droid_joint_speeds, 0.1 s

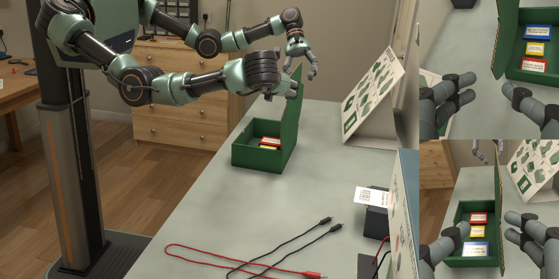R joints 58 16 51 75 -104 14, 671 -185 264, 8 89 -46, 100 -8 1, 40, tips 0 -31 146, 12 26 147, -12 26 147. L joints 56 10 57 49 -95 6, 716 167 212, 26 -66 -70, -96 -11 -25, 30, tips 0 24 145, 12 -23 146, -12 -24 146. Torso joints 732. Base. Camera 774 -1270 601, -24 88 -41, 97 26 0

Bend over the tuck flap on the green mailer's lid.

[0.20, 0.00, -0.35, -0.02, 0.04, -0.18, 0.71, 0.000, 0.027, -0.012, 0.000, -0.011, -0.002, 0.000, -0.020, -0.012, 0.03, -0.02, -0.05, 0.07, 0.09, 0.06, 0.73, 0.000, 0.000, 0.000, 0.000, 0.000, 0.000, 0.000, 0.000, 0.000, -0.001, 0.000, 0.000, 0.00]
